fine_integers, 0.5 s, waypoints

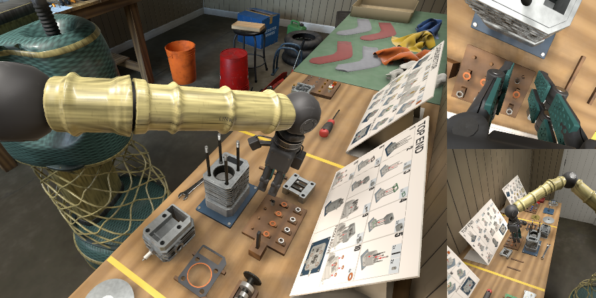R 810 -179 98, -18 2 -98, 13 99 0, 34. Base. Camera 877 -678 655, -27 70 -66, 94 33 -4
81046,-17905,9837,-1973,-29563,-146,3440,0,0,0

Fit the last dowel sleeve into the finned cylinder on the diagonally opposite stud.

80980,-17976,7236,-2031,-29620,-189,3441,2,0,-4
